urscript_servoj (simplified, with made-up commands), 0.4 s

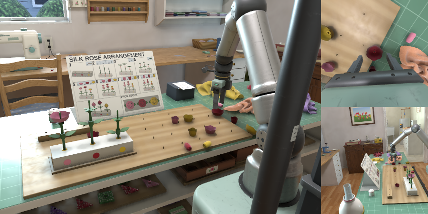R joints 8 32 -19 100 13 51 -63, 526 -200 72, 0 0 -100, 50 -86 0, 72. Torso joints 441. Camera -359 564 526, 82 -43 -39, -45 -89 3
servoj([0.1431, 0.5559, -0.3274, 1.7374, 0.2191, 0.8825, -1.0920])
rq_move(89)
set_torso([0.441])

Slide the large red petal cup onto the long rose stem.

servoj([0.1428, 0.6198, -0.3287, 1.7562, 0.2596, 0.8076, -1.1227])
rq_move(96)
set_torso([0.442])
